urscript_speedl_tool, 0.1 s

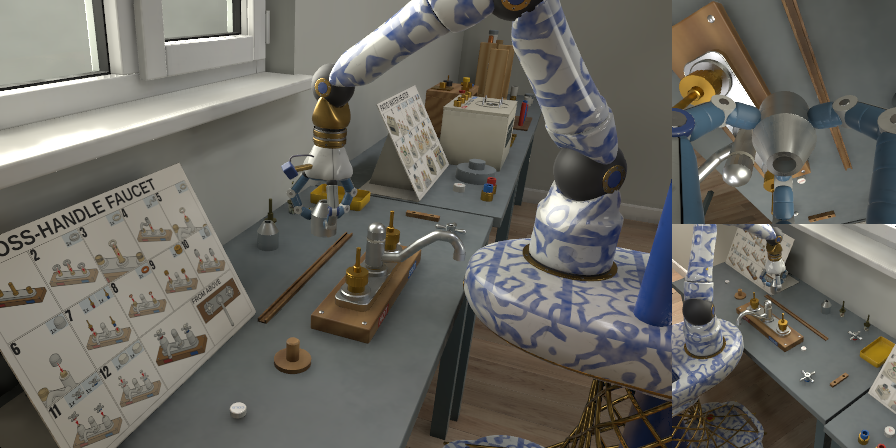R -3 403 981, -2 100 1, -23 -1 97, 43, tips 0 -29 133, 26 14 133, -26 14 132. Base. Camera 556, 2 38 92, 100 -5 0

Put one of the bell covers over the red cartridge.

speedl(in_tool([-0.121, -0.163, -0.069, -0.01, -0.04, -0.16]), a=5)
rq_move(204)
set_thumb([0.000, 0.000, 0.000])
set_index([0.000, 0.000, 0.000])
set_middle([0.000, 0.000, 0.000])
set_base([0.000, 0.000, 0.00])
